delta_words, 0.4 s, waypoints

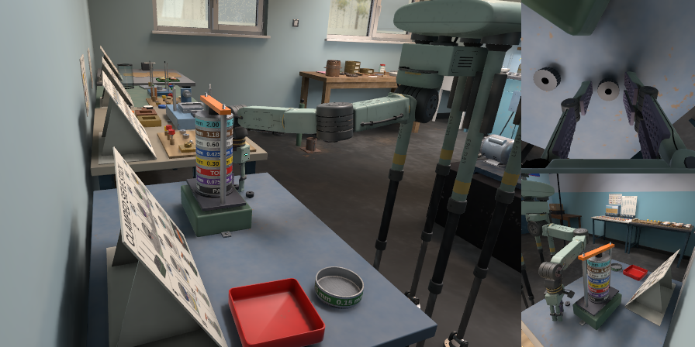R -66 504 1165, 0 100 0, -83 0 56, 42. Base. Camera 525, 2 37 93, 100 -5 0

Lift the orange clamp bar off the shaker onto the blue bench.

R up 45 near 2 cw 10
